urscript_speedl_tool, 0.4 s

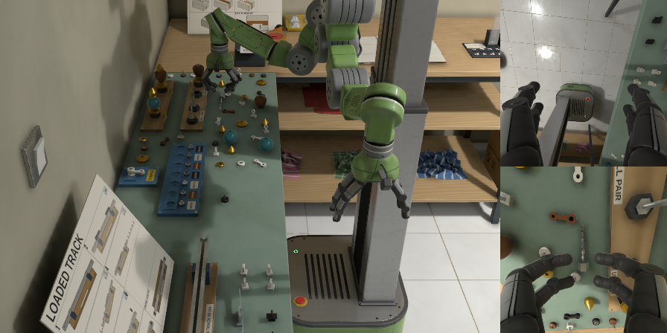R -109 969 1932, 0 100 0, -100 0 6, 28, tips 18 -22 131, 18 22 131, -18 21 130, -18 -22 130. L 252 807 1037, 0 100 0, -100 0 -7, 126, tips 18 74 147, 18 -74 147, -18 -74 147, -18 74 147. Base. Camera 1016, 0 56 83, 100 1 0

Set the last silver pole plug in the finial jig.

speedl(in_tool([0.000, 0.000, 0.083, 0.00, 0.00, 0.01]), a=5) # right
rq_move(198) # right
set_thumb([0.000, 0.000, 0.000]) # right
set_index([0.000, 0.000, 0.000]) # right
set_middle([0.000, 0.000, 0.000]) # right
set_ring([0.000, 0.000, 0.000]) # right
speedl(in_tool([0.000, 0.000, 0.000, 0.00, 0.00, 0.00]), a=5) # left
rq_move(0) # left
set_thumb([0.000, 0.000, 0.000]) # left
set_index([0.000, 0.000, 0.000]) # left
set_middle([0.000, 0.000, 0.000]) # left
set_ring([0.000, 0.000, 0.000]) # left
set_base([0.000, 0.000, 0.000])
